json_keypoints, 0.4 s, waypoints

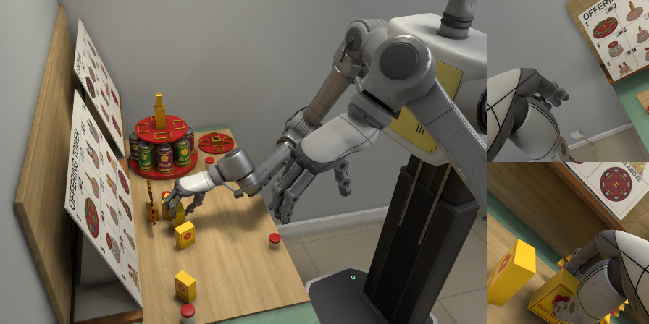R 642 -272 75, 40 -15 -91, 91 -6 41, 25, tips 15 28 134, 25 69 135, 7 70 135, -11 47 60. L 573 239 515, 0 0 -100, -100 0 0, 104, tips 9 10 133, 25 -112 135, 7 -113 135, -11 -113 131. Base. Camera 907 649 948, -37 -72 -59, -90 43 4
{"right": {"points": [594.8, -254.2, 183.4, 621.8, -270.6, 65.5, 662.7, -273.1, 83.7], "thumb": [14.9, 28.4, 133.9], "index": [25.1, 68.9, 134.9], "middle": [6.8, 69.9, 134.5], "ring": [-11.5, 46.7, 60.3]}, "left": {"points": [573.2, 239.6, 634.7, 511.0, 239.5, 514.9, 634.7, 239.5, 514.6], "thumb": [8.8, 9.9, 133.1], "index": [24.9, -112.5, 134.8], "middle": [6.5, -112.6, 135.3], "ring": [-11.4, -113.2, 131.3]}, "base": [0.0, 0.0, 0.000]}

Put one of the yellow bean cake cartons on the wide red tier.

{"right": {"points": [554.8, -283.8, 247.0, 589.2, -299.5, 132.1, 616.4, -301.5, 144.5], "thumb": [15.0, 47.6, 128.7], "index": [23.8, 59.5, 132.1], "middle": [6.4, 62.4, 131.9], "ring": [-11.5, 46.8, 60.3]}, "left": {"points": [572.3, 239.7, 635.1, 510.3, 239.6, 515.2, 634.0, 239.6, 515.1]}}
